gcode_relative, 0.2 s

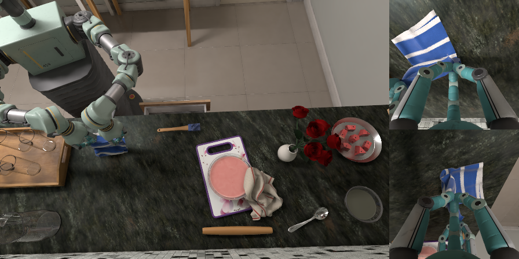R 571 55 1023, 2 5 -100, -68 74 2, 0, tips 0 -8 147, 3 5 148, -9 5 144. L 598 173 1005, -2 -5 -100, -2 100 -5, 0, tips 0 5 147, 7 -6 147, -8 -6 147. Base. Camera 1025 393 1899, -34 11 -93, 39 92 -4

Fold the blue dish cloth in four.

T1 G91 G1 X-5.9 Y-3.8 Z-6.6 A0.3 B0.3 C3.6 S30.9
T2 G91 G1 X-9.8 Y-3.7 Z-4.4 A0.0 B0.2 C3.8 S33.8
